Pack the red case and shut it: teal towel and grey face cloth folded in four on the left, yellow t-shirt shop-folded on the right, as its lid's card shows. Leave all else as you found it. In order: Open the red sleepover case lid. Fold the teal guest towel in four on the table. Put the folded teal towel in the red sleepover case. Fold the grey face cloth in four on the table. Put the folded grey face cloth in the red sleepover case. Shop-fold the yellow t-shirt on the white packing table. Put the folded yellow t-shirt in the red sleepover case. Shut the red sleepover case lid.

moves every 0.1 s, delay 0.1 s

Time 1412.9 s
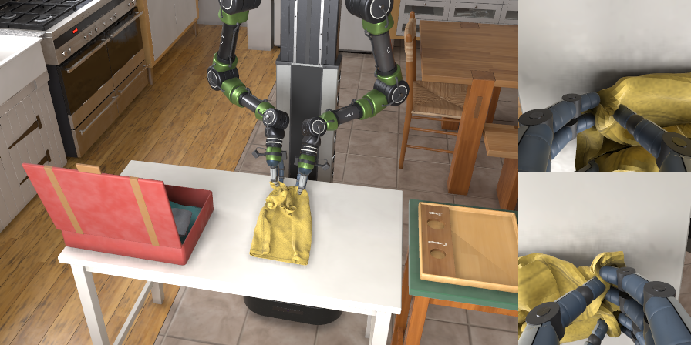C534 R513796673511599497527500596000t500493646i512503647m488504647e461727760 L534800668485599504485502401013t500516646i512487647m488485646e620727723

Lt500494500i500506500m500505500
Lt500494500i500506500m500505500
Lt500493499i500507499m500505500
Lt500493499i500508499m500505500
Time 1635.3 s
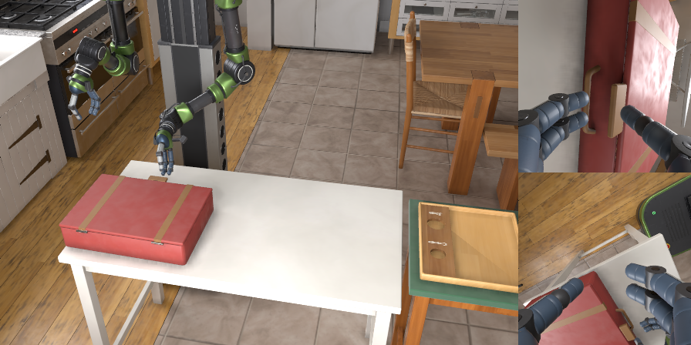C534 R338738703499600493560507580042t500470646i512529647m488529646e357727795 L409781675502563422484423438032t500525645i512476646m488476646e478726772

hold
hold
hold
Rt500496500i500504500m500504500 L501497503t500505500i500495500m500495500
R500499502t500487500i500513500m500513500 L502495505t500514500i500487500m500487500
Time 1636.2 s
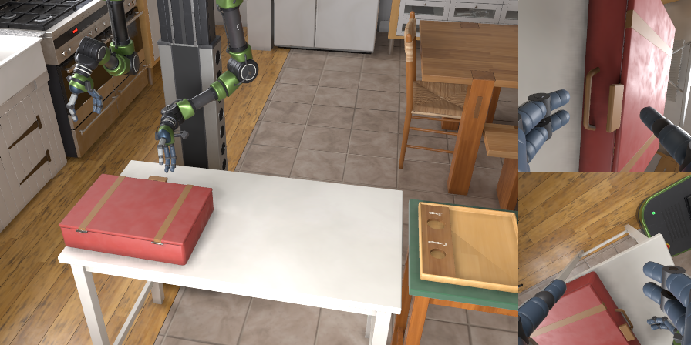C534 R338738703499600493560507580083t500449646i512549647m488549647e357727795 L410778678502563422484423438078t500549646i512453647m488453647e481725773

R501500504 L509479516
R501500504 L509478516
L509477515
R501499503 L509477514
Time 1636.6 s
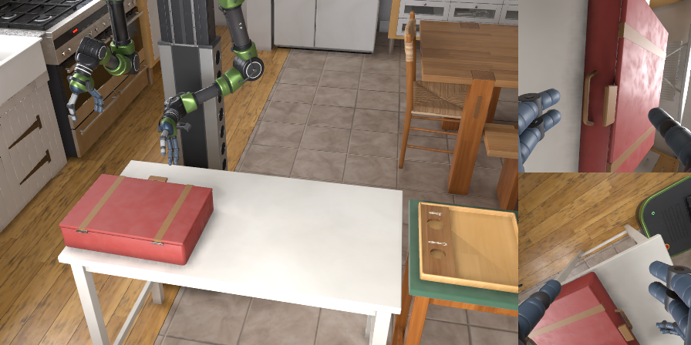C534 R338738704499600493560507580089t500446646i512553647m488553647e357727796 L413772683502563422484423438089t500554645i512447646m488448646e486724775

R501499503 L509477513
R501499503 L508477512
R501499503 L508476512
L508476511
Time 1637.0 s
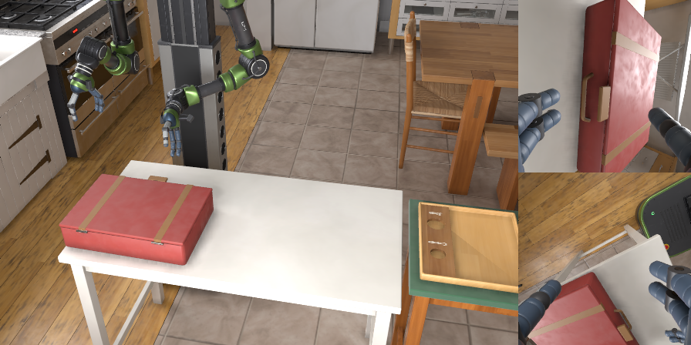C534 R339738705498600493560507580089t500446646i512553647m488553647e357727796 L415765687502563422484423438089t500554645i512447646m488448646e492722777

R501500503 L508476510
L507478509
L506481507
R500499502 L505486505
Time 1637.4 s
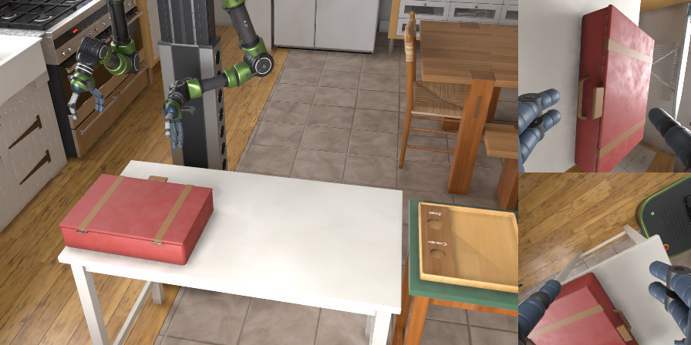C534 R339738705498600493560507580089t500446646i512553647m488553647e357727797 L418758690502563422484423438089t500554645i512447646m488448646e497720777

L503491503
hold
hold
L500499501
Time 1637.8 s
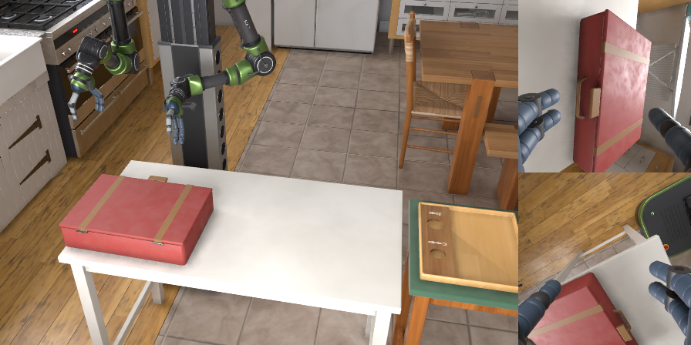C534 R339737705498600493560507580089t500446646i512553647m488553647e357727797 L419755690502563422484423438089t500554645i512447646m488448646e499719778

hold
hold
hold
hold
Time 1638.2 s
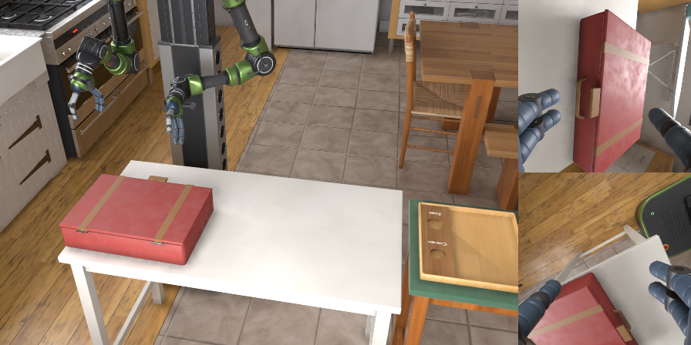C534 R339737705498600493560507580089t500446646i512553647m488553647e357727797 L419755690502563422484423438089t500554645i512447646m488448646e499719778

hold
hold
hold
hold
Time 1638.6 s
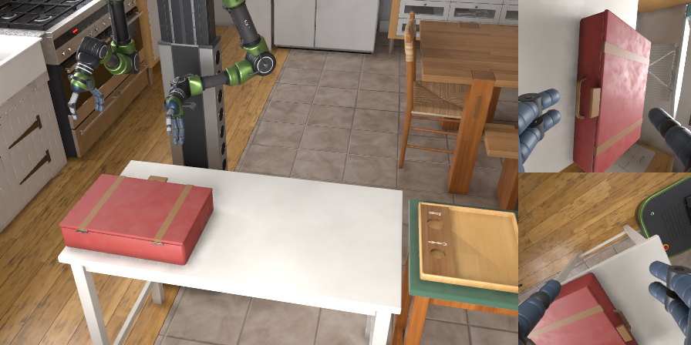C534 R339737705498600493560507580089t500446646i512553647m488553647e357727797 L419755690502563422484423438089t500554645i512447646m488448646e499719778

done
